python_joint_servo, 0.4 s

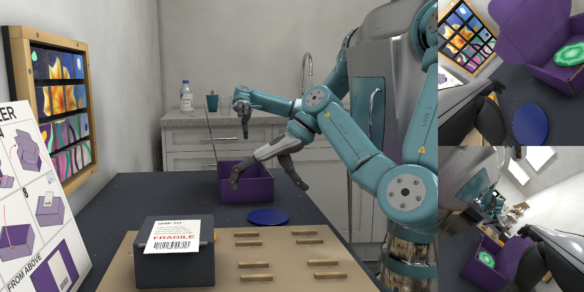R joints 19 45 9 87 115 -98 -75, 409 -320 150, 4 56 -83, 9 82 56, 96, tips 16 -36 107, 21 129 107, 4 130 108. L joints 26 22 -55 135 -4 -105 56, 376 84 68, 3 0 -100, -100 2 -3, 96, tips 15 33 110, 21 -126 110, 4 -126 112. Torso joints 298. Base. Camera 468 878 322, 2 -98 -18, -100 -2 -2
right.servo_j([0.339, 0.782, 0.153, 1.520, 2.014, -1.711, -1.314])
right.gripper.move(0.096)
right.move_thumb(0.016, -0.036, 0.107)
right.move_index(0.021, 0.129, 0.107)
right.move_middle(0.004, 0.130, 0.108)
left.servo_j([0.458, 0.386, -0.955, 2.348, -0.076, -1.825, 0.973])
left.gripper.move(0.096)
left.move_thumb(0.015, 0.033, 0.110)
left.move_index(0.021, -0.126, 0.110)
left.move_middle(0.004, -0.126, 0.112)
torso.move(0.298)
base.move(0.000, 0.000, 0.000)

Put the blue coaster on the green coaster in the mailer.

right.servo_j([0.340, 0.783, 0.153, 1.520, 2.014, -1.711, -1.313])
right.move_thumb(0.016, -0.036, 0.106)
left.servo_j([0.407, 0.423, -0.991, 2.267, -0.119, -1.689, 1.015])
left.move_thumb(0.015, 0.020, 0.118)
left.move_index(0.021, -0.111, 0.121)
left.move_middle(0.004, -0.109, 0.124)
